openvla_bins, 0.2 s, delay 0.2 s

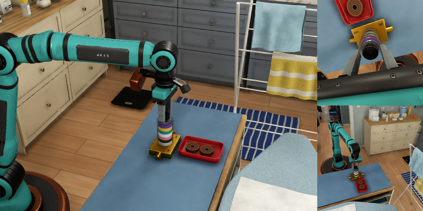R 23 31 1415, 1 85 53, -42 49 -77, 46. Camera 937, -1 -85 -53

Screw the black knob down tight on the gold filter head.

128 128 128 128 128 128 0
